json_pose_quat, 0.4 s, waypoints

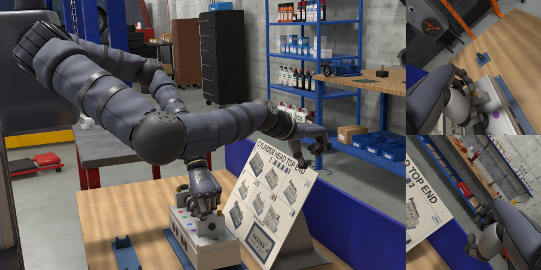R 666 -278 1092, 38 -3 -92, 87 33 35, 12, tips 17 28 107, 17 66 108, 6 43 74, -9 40 66, -21 39 59. L 415 -113 925, 0 0 -100, -1 100 0, 2, tips 18 -34 106, 19 -57 108, 7 -44 64, -9 -41 57, -21 -41 52. Base. Camera 54 -1274 1452, 30 92 -23, 95 -32 -5
{"right": {"position": [0.666, -0.278, 1.092], "rotation": [0.170, 0.568, 0.799, 0.099], "gripper": 0.012, "thumb": [0.017, 0.028, 0.107], "index": [0.017, 0.066, 0.108], "middle": [0.006, 0.043, 0.074], "ring": [-0.009, 0.040, 0.066], "little": [-0.021, 0.039, 0.059]}, "left": {"position": [0.415, -0.113, 0.925], "rotation": [0.001, -0.006, 1.000, 0.001], "gripper": 0.002, "thumb": [0.018, -0.034, 0.106], "index": [0.019, -0.057, 0.108], "middle": [0.007, -0.044, 0.064], "ring": [-0.009, -0.041, 0.057], "little": [-0.021, -0.041, 0.052]}, "base": [0.000, 0.000, 0.000]}

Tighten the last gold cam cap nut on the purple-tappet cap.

{"right": {"position": [0.665, -0.277, 1.093], "rotation": [0.171, 0.568, 0.799, 0.099], "ring": [-0.010, 0.040, 0.066]}, "left": {"position": [0.415, -0.114, 0.925], "rotation": [0.000, 0.243, 0.970, 0.001], "gripper": 0.001, "thumb": [0.019, -0.042, 0.102], "index": [0.020, -0.048, 0.103], "middle": [0.007, -0.045, 0.063], "ring": [-0.010, -0.043, 0.056], "little": [-0.021, -0.041, 0.051]}, "base": [0.000, 0.000, 0.001]}
